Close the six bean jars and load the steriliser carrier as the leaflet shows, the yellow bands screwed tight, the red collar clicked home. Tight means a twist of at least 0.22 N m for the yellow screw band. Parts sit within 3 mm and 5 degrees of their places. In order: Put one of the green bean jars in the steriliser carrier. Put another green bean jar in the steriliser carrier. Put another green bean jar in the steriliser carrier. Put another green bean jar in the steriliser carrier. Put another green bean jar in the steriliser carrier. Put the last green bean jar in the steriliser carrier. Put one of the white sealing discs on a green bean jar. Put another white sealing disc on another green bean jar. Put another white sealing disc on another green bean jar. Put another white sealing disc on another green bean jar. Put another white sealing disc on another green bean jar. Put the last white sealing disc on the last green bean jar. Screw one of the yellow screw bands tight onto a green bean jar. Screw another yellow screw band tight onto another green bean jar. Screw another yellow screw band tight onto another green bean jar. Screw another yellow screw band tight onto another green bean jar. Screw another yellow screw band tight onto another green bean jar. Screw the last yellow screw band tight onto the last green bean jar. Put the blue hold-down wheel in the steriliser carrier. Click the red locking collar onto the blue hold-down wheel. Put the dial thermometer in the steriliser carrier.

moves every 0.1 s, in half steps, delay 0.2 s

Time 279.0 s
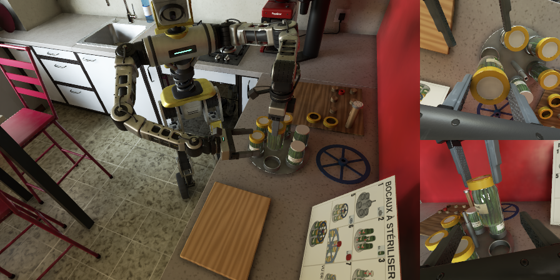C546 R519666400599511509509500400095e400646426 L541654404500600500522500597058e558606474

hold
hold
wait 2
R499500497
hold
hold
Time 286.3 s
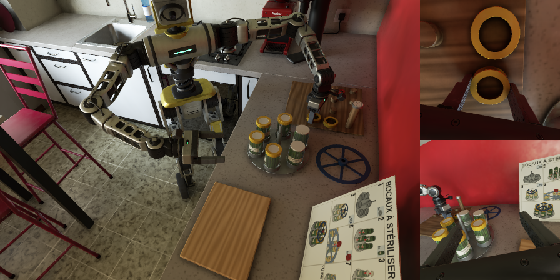C546 R496654387599511500500500400095e382636426 L599705465500600500437500423058e583625531

L482424469500468500500
L469430449500446500500
L460436432500432500500
L456442428502426501500e497474438
L456442426500422500500e493466431
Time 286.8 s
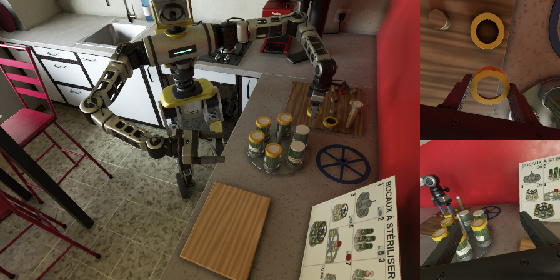C546 R496654387599511500500500400095e382636426 L594688456500600500468500405058e583622526

L456444426500422500500
L456456426500422500500
L457472429500424500500
L463486438498434499500
L472496452498448499500
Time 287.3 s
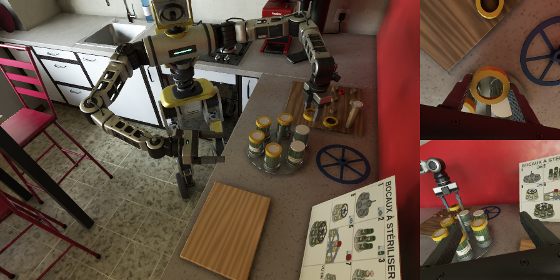C546 R496654387599511500500500400095e382636426 L582676436500600501537501407058e580615508

L485500472499470502500
L496500490
hold
hold
L484512491
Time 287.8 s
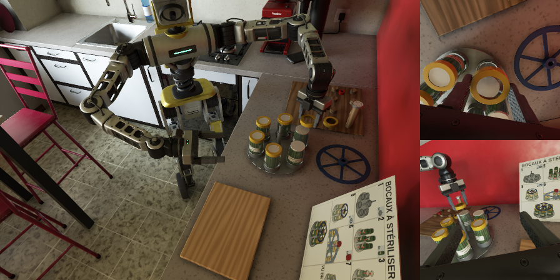C546 R496654387599511500500500400095e382636426 L578675429500600500559500419058e578614501

L471524482
L472530484501500498500
L484528491e494500487
L494526498
L499522497
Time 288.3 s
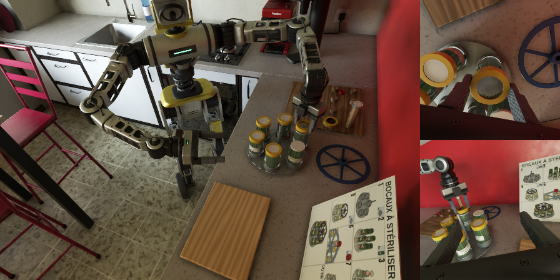C546 R496654387599511500500500400095e382636426 L573681426500600500559500419058e577615498

L500516500
hold
hold
hold
L500508500500544500500
L500510500500590500500
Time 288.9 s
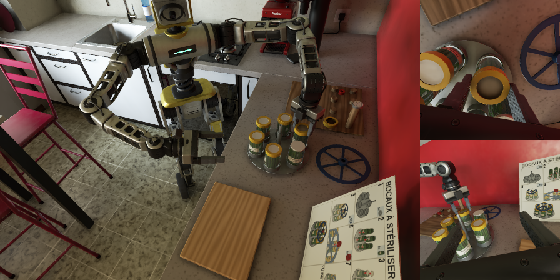C546 R496654387599511500500500400095e382636426 L573683426500600500559500419058e577616497

L502510501500610500500
L501512503500610500500e501502503
L501512503500610500500
L501512503500610500500
L502512501500612500500
